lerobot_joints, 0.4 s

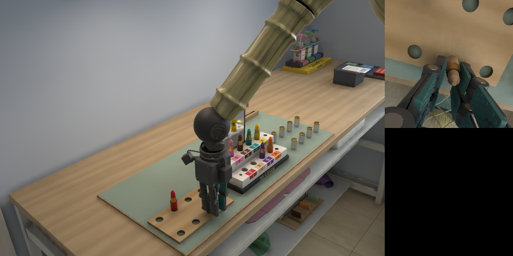R joints 141 -2 38 112 -35 -40 60, 599 95 907, 0 0 -100, 0 -100 0, 18. Torso joints 555. Base. Camera 82 685 1519, 63 -64 -44, -73 -68 -5
{"j1.pos": 141.1, "j2.pos": -1.9, "j3.pos": 38.0, "j4.pos": 112.4, "j5.pos": -34.6, "j6.pos": -39.7, "j7.pos": 60.4, "grip.pos": 16, "t1.pos": 554.9, "forward.pos": 0.0, "left.pos": 0.0, "turn_left.pos": 0.0}

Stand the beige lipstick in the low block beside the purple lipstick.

{"j1.pos": 143.4, "j2.pos": 1.2, "j3.pos": 38.5, "j4.pos": 113.1, "j5.pos": -34.2, "j6.pos": -42.7, "j7.pos": 58.8, "grip.pos": 0, "t1.pos": 553.7, "forward.pos": 0.0, "left.pos": 0.0, "turn_left.pos": 0.0}
